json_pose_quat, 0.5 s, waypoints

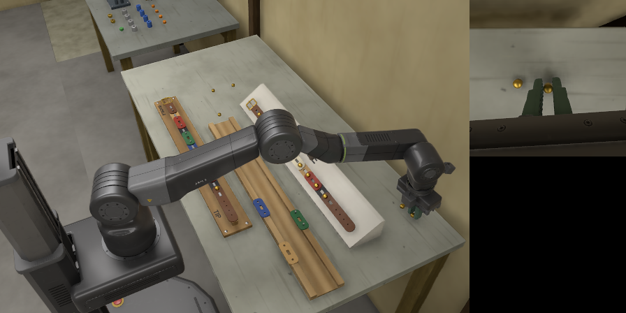R 817 -285 27, 18 2 -98, 8 -100 0, 12. Base. Camera 83 -791 1020, 26 67 -70, 91 -41 -5
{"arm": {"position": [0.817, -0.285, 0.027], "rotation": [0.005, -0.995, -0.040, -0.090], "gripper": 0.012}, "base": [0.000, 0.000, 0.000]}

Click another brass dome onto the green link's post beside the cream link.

{"arm": {"position": [0.701, -0.144, 0.114], "gripper": 0.000}}
